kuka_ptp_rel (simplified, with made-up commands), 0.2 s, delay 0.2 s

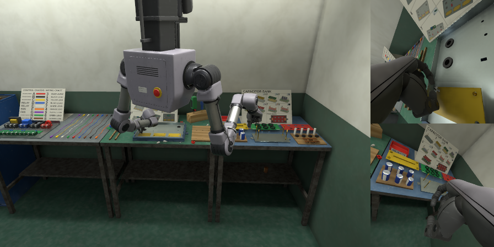R joints 2 12 124 9 -89 7, 461 -310 1007, 0 0 -100, 100 0 0, 11, tips 15 28 108, 22 65 109, 5 43 74, -11 40 66, -27 38 59. L joints -13 17 90 -29 -78 72, 312 504 816, -23 20 -95, -39 -92 -9, 5, tips 15 -32 108, 22 -60 109, 5 -43 74, -11 -40 66, -27 -38 60. Torso joints 552. Base. Camera -845 -704 1599, 76 51 -40, 55 -83 -1

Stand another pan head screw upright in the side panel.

R: GRIP(10.7)
L: PTP_REL {A1 0.16, A2 -0.26, A3 -0.54, A4 -0.30, A5 0.36, A6 0.17}
L: GRIP(4.2)
